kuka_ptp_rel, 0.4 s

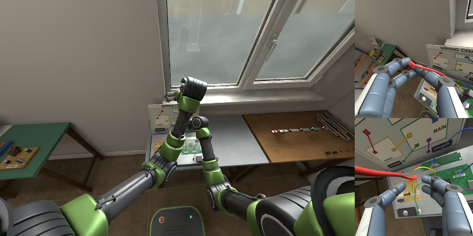R joints -9 11 107 43 -76 109, 619 -53 998, 44 17 -88, -17 -95 -27, 31, tips 0 -25 145, 12 24 146, -12 23 147. L joints -39 42 105 -29 -111 105, 618 4 1263, 53 67 -52, 39 -73 -56, 0, tips 0 7 142, 12 -14 148, -12 4 141. Torso joints 664. Base. Camera 113 -7 1668, 67 -5 -74, -7 -100 0

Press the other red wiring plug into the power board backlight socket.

R: PTP_REL {A1 -0.16, A2 2.93, A3 -3.46, A4 -1.01, A5 -2.73, A6 1.82}
R: GRIP(31.5)
L: PTP_REL {A1 -0.04, A2 -0.02, A3 0.08, A4 -0.05, A5 -0.05, A6 -0.01}
